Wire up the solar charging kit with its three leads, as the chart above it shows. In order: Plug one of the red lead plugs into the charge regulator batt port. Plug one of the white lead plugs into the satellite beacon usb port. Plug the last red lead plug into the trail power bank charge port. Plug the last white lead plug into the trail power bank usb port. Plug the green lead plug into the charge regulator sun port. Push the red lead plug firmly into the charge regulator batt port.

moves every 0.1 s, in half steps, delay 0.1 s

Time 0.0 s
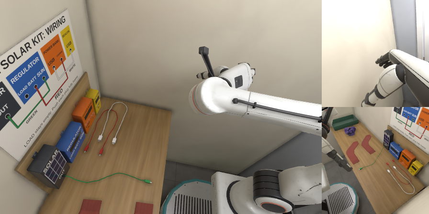C548 R575590384504556583595471515136t521485675i530648677m506649678r482650673l460647646e638557287

hold
Ri499500500m500498500
Ri497500500m500473498r500485502l500497502
Ri494500500m501437479r501441491l502469509
Ri493500499m502425446r502418458l509424494
Rm503449441r503434425l510416453
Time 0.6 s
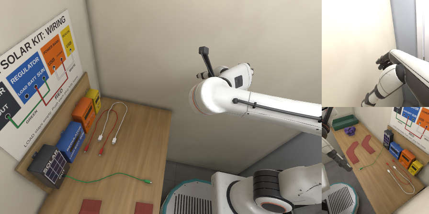C548 R575590384504556583595471515125t521485675i526649677m506612672r482622673l461635651e638557287

Rm502481461r502473443l505453435
Rr501495475l502490452
Rm500499492l500501485
Ri500501500m500500493r501501493l501500494
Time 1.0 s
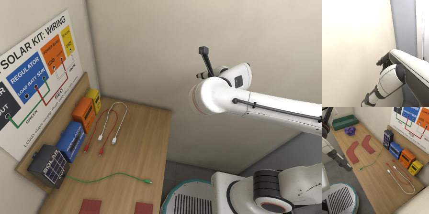C548 R575590384504556583595471515097t521484675i522643678m509562612r485557601l469555591e638557287

R492508498499498498500t500506501i500496500
R478520495498494494500t500511501i500490500
R464532492495486489500t500513501i500488500
R455542489492478488500t500513500i500489500
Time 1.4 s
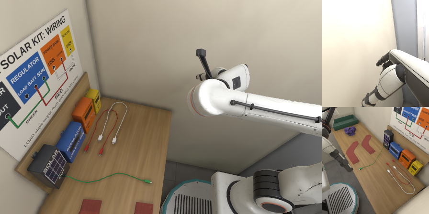C548 R572593384503557582594469517087t522491676i522637678m509562605r486557594l470555585e637556288

R451548487489470490500t500512500i500488500
R445554486487460494500t500512500i500489500
R446554487486454500500t500512500i500489500
R449552488484452505500t500511500i500488493
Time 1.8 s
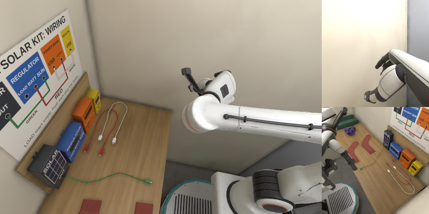C548 R560604381491562578585464539062t522508677i522621678m509562605r486557594l470555585e638556288

R452548488482452512500t500509498i500488487
R452548488479454516500t500509493i502489480
R450550489479454519500t500510485i502490486
R445556488480454520500t500507486i501490493
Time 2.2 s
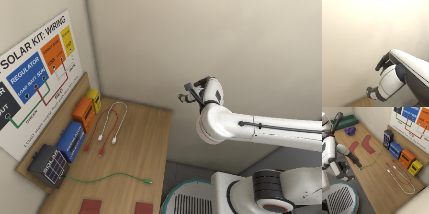C548 R548616378463569562568475569039t522522674i523603663m509562605r486557594l470555585e648559285

R442560488480456520500i500497499
R437562488480458518500t501507492i500496500
R436562489481460515500t502511494
R434564490480460513500t500504500i501494498m500500499r499500498l500501499
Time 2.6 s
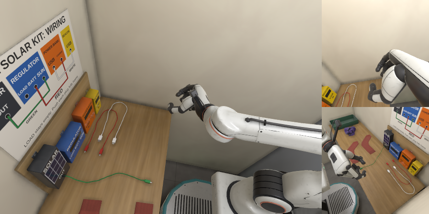C548 R533629374437570535544495590026t522531658i524596657m509562605r486557594l470555585e651560280

R434562490483462511500t500497499i500499500m500500501r499500500l500501500
R431564490487462509500t501498499m500500501
R429566489489460505500t501501498l500499501
R430564491491458504500t501506499
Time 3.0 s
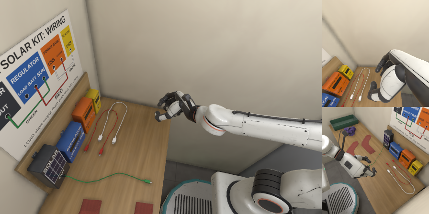C548 R517644370426567506516509598022t523534655i524593657m509561605r486557594l470556584e640557282

R428562492494458502500t501508498i501494498m500500498r500500498l501500498
R430562491497456499500t500503500i500500499m500501500r500500499l501500500
R428560492502454499500i500501500m500500501
R430556491503452498500r500500501l500500501
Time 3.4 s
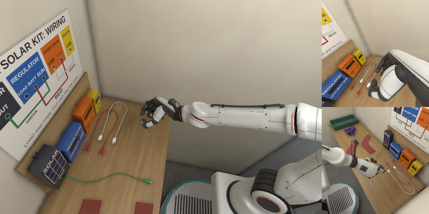C548 R500659366429567478483515597014t524541654i525591656m509562604r486557593l470555584e621556295

R432550491508452497500
R435550492512454500500
R440548492514454500500
R441544490517454501500
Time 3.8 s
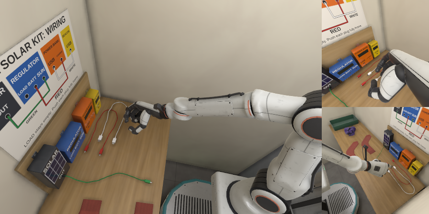C548 R486672363443571457449511586016t524540655i525593656m509561606r486557594l470555585e603561311

R441544490519456500500
R440548489522458500500
R436552487520460501500
R435558485517464501500
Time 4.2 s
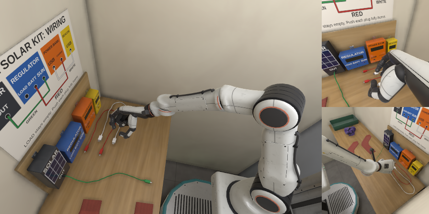C548 R473684360461578451423502563016t524540655i525593656m509561606r486557594l470555585e588570323

R444558487513474501500
R455554489507484500500
R472544494503492501500
R487536499500498500500
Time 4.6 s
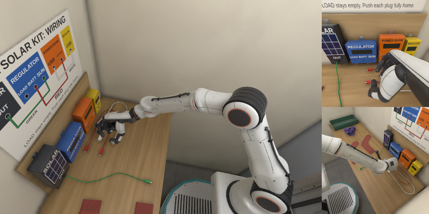C548 R461697357474583450411498545016t524540655i525593656m509561606r486557594l470555585e575582330

R496524501
hold
hold
hold
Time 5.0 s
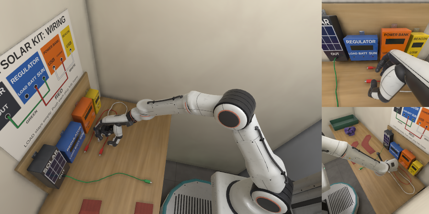C548 R460703356475583450410499544016t524540655i525593656m509561606r486557594l470555585e571586332

hold
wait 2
R503496498
hold
hold
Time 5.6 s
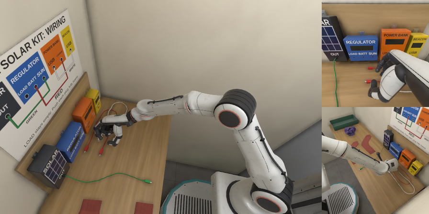C548 R460703356474583450410498544016t524540655i525593656m509561606r486557594l470555585e571586331

hold
R495516492500498500500t501502500
R486532483t500504499i500498499m500500498r500500498l501500499
R481544479500498500500t500502500i500499500m500501500r501500500l501500500
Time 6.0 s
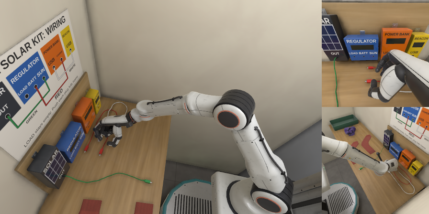C548 R459706355475583450410499543015t524541655i525593656m509561606r486557594l470555585e571587332

R480546480t500502500i500499500m500500499r500500499
R486546485501498502500t500503499i500497499m500500497r500500497l500501497
R491540489t501505498i501495498m500500495r500500496l501500496
R497530495t500498501i500500501m500500502r500500502l500500501
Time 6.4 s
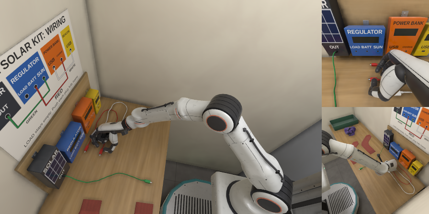C548 R455716351476583450409498541010t524545654i525590655m509562602r486557591l470556582e565594332

R501524497m500500503r500500503
R502514499m500500503
R502510499m500500501
hold
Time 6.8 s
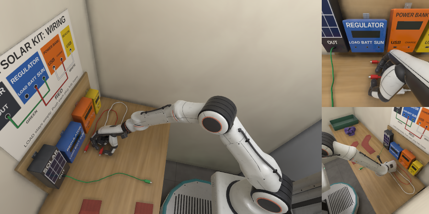C548 R454721351475583450409498541013t524542655i525591657m509561604r486557593l470556584e563597333

hold
hold
Rt500506500i501495500
hold
Ri500495500
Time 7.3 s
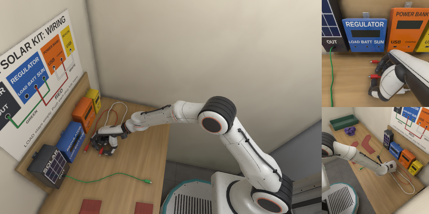C548 R454721351475583450409498542009t525545655i525588657m509561605r486557593l470556584e563597333

Ri500495500
Rt499502500i500495500
Rt500502500i501494500
Rt500504500i501494500
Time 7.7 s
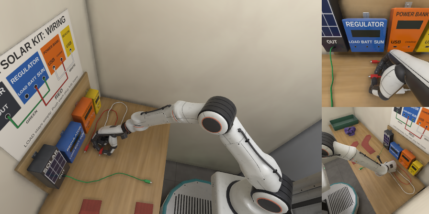C548 R454721351475583450409498542002t525548655i525583657m509561605r486557593l470556584e563597333

Rt500500499i500499499
Rt500503499i501496498m500500499r500500499l500500499
Rt500506498i501494497m500500496r500500496l501500496
Rt500504498i501495498m500500495
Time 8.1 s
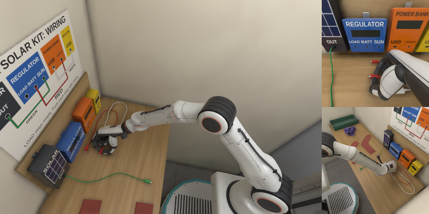C548 R454721351475583450409498542000t525549655i526580657m509561604r486557593l470556584e563598333

Rt500505498m500500495r500500496l501501496
Rt500503499i500497499m500500495r500500496l501501497
R502498499500500500500m500500496r500501496l500501497
Rm500501497
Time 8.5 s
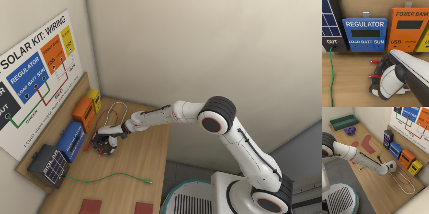C548 R454721351475583450409498541000t525549655i526580657m509562597r486557587l470557578e563598333

Rr499502498
hold
R502494499
R502486499
R502480499501500502500
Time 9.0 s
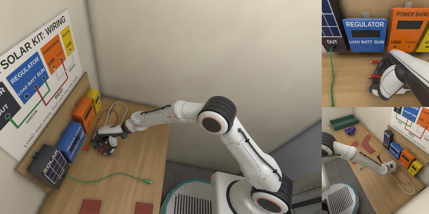C548 R454721351475583450409498542001t525549655i526580657m509563595r486559585l470557577e563597333

R502478499
R502474499499500503500
R502466499499502503500
R503466498496508501500
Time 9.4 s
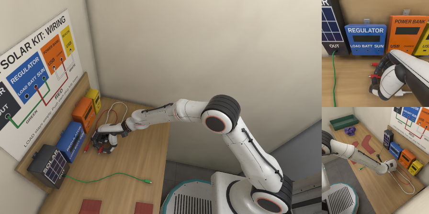C548 R454716351474583450409497542001t525549655i526580657m509563595r486559585l470557577e564595332

R503468498490514499500
R503472498486518497500
R503472498483522496500t500505498i501495498m500500499r500501499l500501499
R504474495485526495500m500500498r500501498l500501498
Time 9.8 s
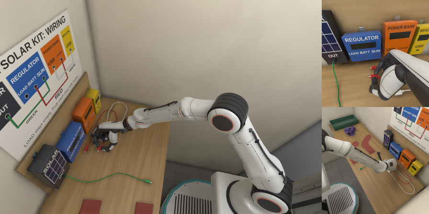C548 R454709351469579447415501553001t525549655i526580657m509563595r486559585l469557577e567590330

R504472495484530494500t500506497i501494497m500501496r500501497l500501497
R505472492487532492500r500501497l500501497
R503470491490534492500t500507497i501493496m500501497r500501497
R502470489493536490500
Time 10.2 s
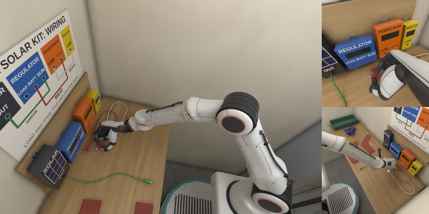C548 R454703350459574447430512570000t525550655i526579657m509564591r486560581l469559574e570583325

R502470489496536491500i501494497l501500499
R501470487501534490500m500500499
R505472485503534491500
R501480480506534491500
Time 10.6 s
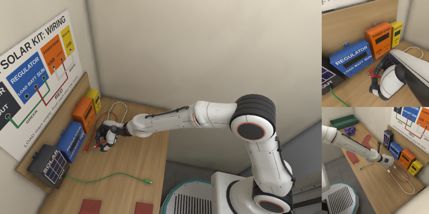C548 R454696348451576457453518586001t524550655i526579657m509564589r486561580l469559572e574576317

R501496476508534490500
R496508476511534491500
R492514481513534491500
R489514486515534493500
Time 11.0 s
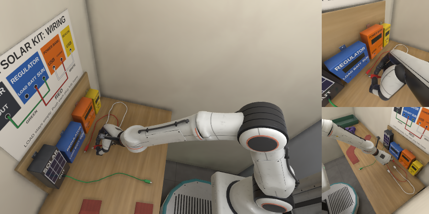C548 R453696345447581476479515597001t524550655i526579657m509564589r486561580l469559572e574574308

R485512488516532495500
R482510490517528496500
R481510493516524499500
R481510496513520501500
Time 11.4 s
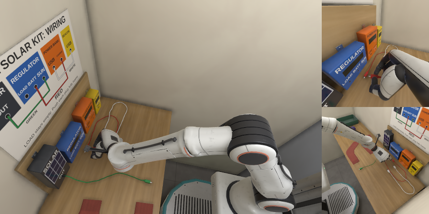C548 R450699344446584497502505600001t524550655i526579657m509564589r486561580l469559572e567578301

R476510499511516502500
R474508500507510503500t501506498r499501499
R477508501
R485504503501502502500t501505498i501496498
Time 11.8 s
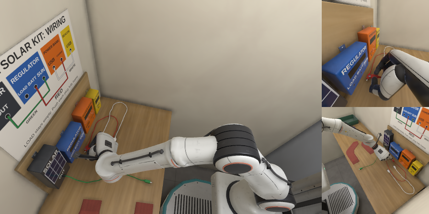C548 R444701344446583508512499599001t525550655i526579657m509564589r486561579l469559572e560585298

R494502502t500504499i500497499m500500502r500500501l501500501
Rm500499504r500499503l501499503
Rm500499504r500499503
Ri501496498m500499503r500499503l501499502
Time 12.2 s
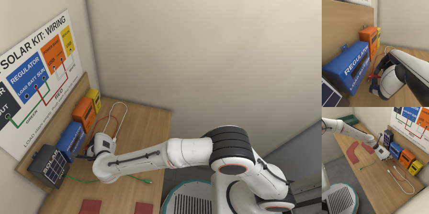C548 R443702344445583509513498599001t524550655i526580657m509563592r486560582l469558574e558587298

R498496501501502502500t501506497i501494497r500500501
R494496502501508502500t501507497i501493497m500501499r500500499l500500499
R491498501500514500500i501493496m500501497r500501497l500501498
R489500502500520500500m500501497l500501498
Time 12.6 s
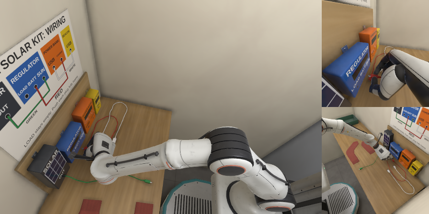C548 R441702345445583511517498599000t525550655i526579657m509563593r486560583l469558575e557588298

R487498502500520500500t501508497i501492496m500501498r500501498l500501498
R487498502500520500500t501509496m500500498
R487498502500514500500t501511495i502490495
R489500502500506500500t501512495i502489494m500500499r499501499
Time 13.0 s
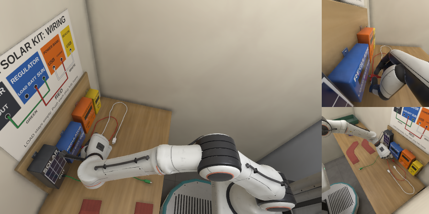C548 R438702345447583519532498595000t525550655i526579657m509564589r486561580l468559573e553594296

R494498502t502513494i503488493
R494496502t501512495i502489494
R494498502t501507497i501492497r500500499l501500499
R495498503t501506497i501493497
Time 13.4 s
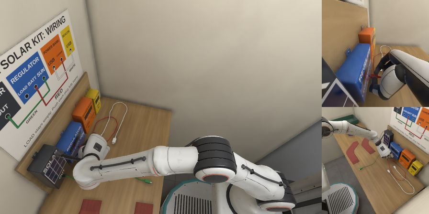C548 R436702346448583520533498594000t525550655i526579657m509564589r485561580l468559572e551597296

R497498502t501508497i501492496l501500500
Rt502509496i502490495
Rt502511496i502489495
Rt502512495i502488494
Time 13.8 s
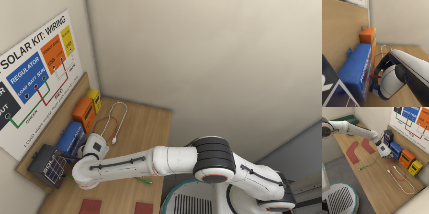C548 R436702346448583520533498594000t524550654i526579657m509564589r486561579l469559572e550597296

Rt503513494i503487493
Rt503518491i503483490
Rt503519491i503482489
R498498501
R497498502500502500500
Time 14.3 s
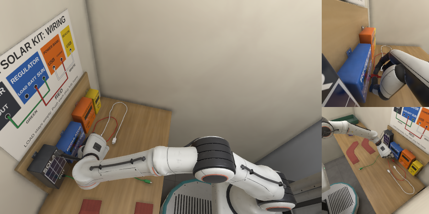C548 R436702346448583520533498594000t525551654i530579657m509564589r486561579l469559572e550597296

R494498502
R493498500500502500500
R490498499500502500500t506518491i497482489
R488498500500504500500
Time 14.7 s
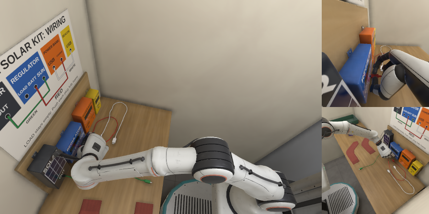C548 R435702346448583521534498594000t523551654i533578657m509564589r486561579l469559572e550598296

R487500502500504500500
R487500502t507519491i504483490
R487498502500502500500
R487496502
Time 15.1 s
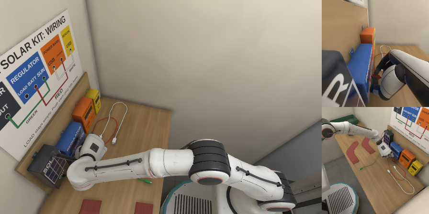C548 R434702346449583522537498593000t523551654i526579657m509564589r486561579l469559572e548601295

hold
R491496501501500502500
R491496501
hold
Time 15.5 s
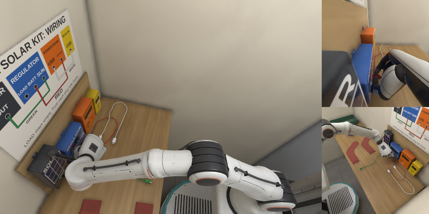C548 R433702346449583523538498592000t523551654i526580657m509564589r486561579l469559572e548602295

hold
R496496501t507516493i503484491
R500496500t505511495i502489494
Rt502504498i501496498
R500498500t499500500i500501500l500500501
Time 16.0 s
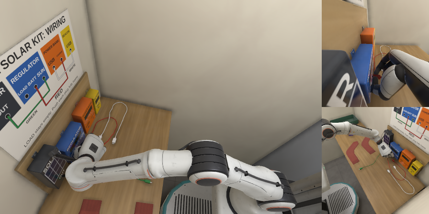C548 R433702346448583523538498593000t523551654i526579657m509564589r486561579l469559572e548601295

Rt500499500i500501500l500500501
Rt500498500i500501500l501500500
Rt501497500i500502500l501500500
Rt501496500i500502499
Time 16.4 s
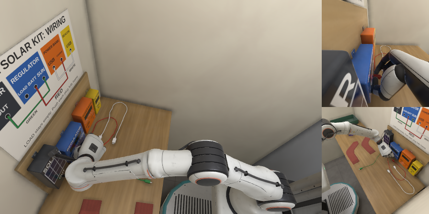C548 R433702346448583523538498593002t523550654i526582657m509564589r486561579l468559572e548601295

hold
Rt500497500i500501500
hold
hold
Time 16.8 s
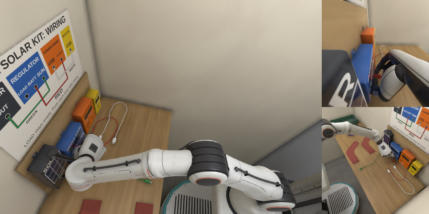C548 R433702346448583523538498593006t523547653i526584657m509564589r486561579l468559572e548601295

hold
Rt501499501
R507498500500496500500
R517498501500488500500
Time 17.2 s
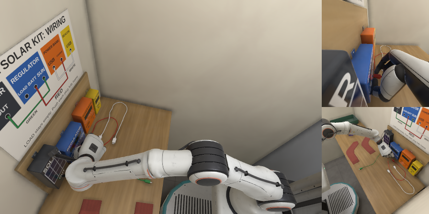C548 R433702346448583522537498593007t523546654i526584657m509564589r486561579l468559572e548601295

R527500501500480500500t500501500r501500500l499500500
R534500501500474500500t500503500m500499502r501499501l500499501
R536500500498476501500i499501500m500499508r500498506l501497504
R531500499497480499500t501502500m500499508r499498505l502496506
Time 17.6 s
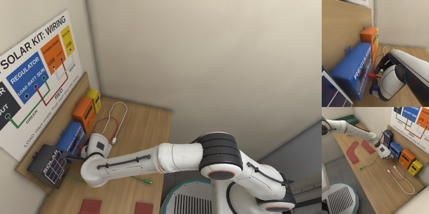C548 R440702345445582513519498598005t523547654i525585657m509563592r486560581l468558574e555590297

R519500500499486498500m499500509r499498509l501498507
R510500501i500500499m499499507l501500504
Rm500498505r500501505l501500502
Rm500500503r500500503l501500502
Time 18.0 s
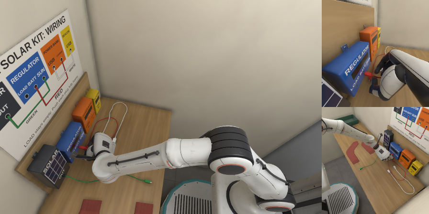C548 R442702345445583509513498599004t524548654i525586657m509561602r486558590l469556580e557588298

Rt500504501i500495500m500501503r500499504l501500504
hold
Rt500504500i501495500
Rt500503500i501495500
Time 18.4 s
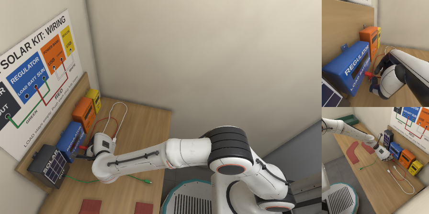C548 R442703345445583509513498599000t524552655i526582657m509562605r486557594l470556584e557588298

Rt500503500i501495500
Rt500503500i500495500
Rt500504500i500496500
Rt500504500i500496500
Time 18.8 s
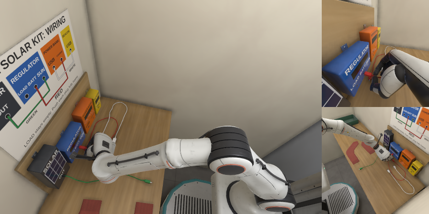C548 R442703345445583509513498599000t524555655i526576657m509562605r486557594l470556584e557588298

Rt500505499i501494498
R500498500t500506499i500498499
Rt501503498i501496498r500500499
Rt501506496i501493496m500500497r500500496l500500498
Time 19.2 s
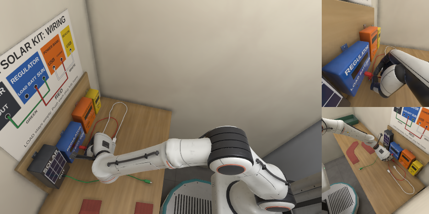C548 R442703345445583509513498599000t524557656i526576658m509562605r486557594l470556584e557588298

R498496501m500500495l500500496
R496496501t501507496i501492495r500500496
R494494502m500500495r500500496l501501496
R491494501t502509496i502491495m500500496r500501496
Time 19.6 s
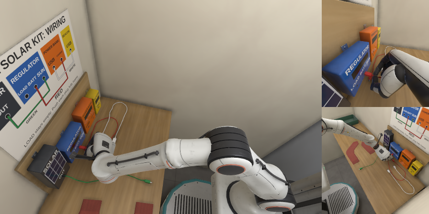C548 R442702345445583509513498599000t524556655i526575657m509562600r486557589l470556580e557588298

R488494500m500500496r500501496l501501497
R484492501t502510495i502490495m500501496r500501497l500501497
R481492500t502511495r500501497
R481492500i502489494m500501497r500501497l500501498
